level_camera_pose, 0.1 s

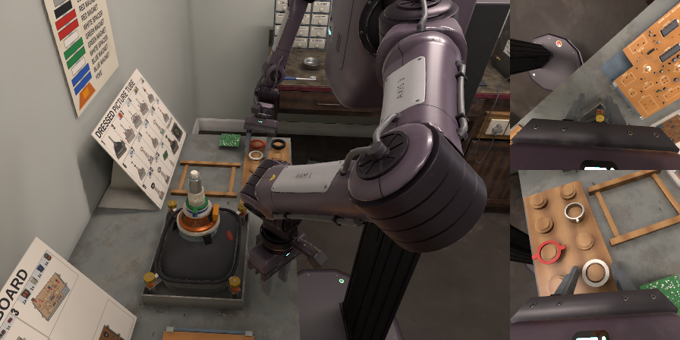R 22 803 1131, -16 84 -52, -95 0 30, 60. L 55 674 495, 0 100 0, -74 0 -67, 38. Base. Camera 834, 1 61 79, 100 -2 0
R505701533484584448405500530060 L514669374500600500426500433038 B500500500

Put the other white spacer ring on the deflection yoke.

R505701533484584448405500530042 L514669374500600501426500433038
